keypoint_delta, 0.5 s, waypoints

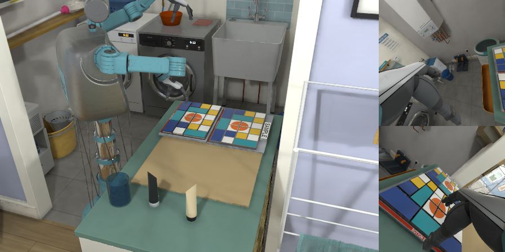R -80 962 1852, 4 100 -5, 95 -5 -30, 96, tips 15 -12 123, 22 105 124, 4 106 126. L -49 587 2112, 0 100 0, -89 0 -45, 96, tips 15 12 123, 21 -106 124, 4 -106 125. Base. Camera 1084, -1 52 85, 100 1 0

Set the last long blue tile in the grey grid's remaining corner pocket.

R479452440496494511487505513t500500500i500500500m500500500 L500500500 B500500500
